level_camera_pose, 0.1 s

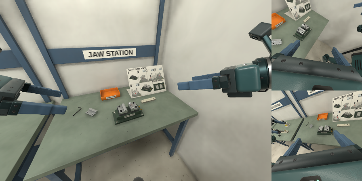R 168 120 250, -65 44 62, 73 14 67, 110. L -225 159 210, 63 59 50, 67 -9 -74, 110. Base. Head 1 31. Camera 543, 0 51 86, 100 0 0
R542530313435544562573514567110 L444540303563559550567491426110 B500500500 E500500

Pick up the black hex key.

B503499501
